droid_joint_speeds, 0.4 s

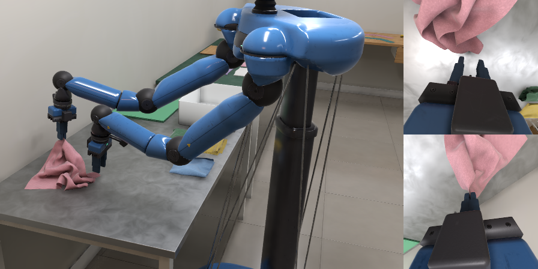R joints 5 52 57 0 -104 -130, 723 -266 934, 10 -1 -99, 81 58 8, 2. L joints -34 39 69 5 -97 11, 575 -143 859, 10 -18 -98, -42 -90 12, 32. Torso joints 611. Base. Camera 429 1360 1612, -15 -91 -38, -99 14 4

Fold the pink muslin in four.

[0.00, 0.00, 0.01, 0.00, 0.00, 0.00, 1.00, -0.06, 0.43, -0.85, -0.13, 0.18, -0.40, 0.66, 0.000, 0.000, 0.000, 0.000]
